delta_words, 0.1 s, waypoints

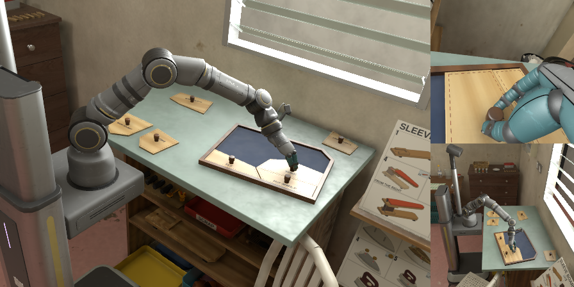R 288 690 1039, 41 91 11, 30 -1 -96, 7, tips 13 26 105, 13 53 105, 6 38 53. Base. Camera 1588, 4 52 85, 100 -8 0

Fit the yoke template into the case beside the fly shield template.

R up 10 tipaway 0 open 4t500497500i500503500m500500501 B500500500
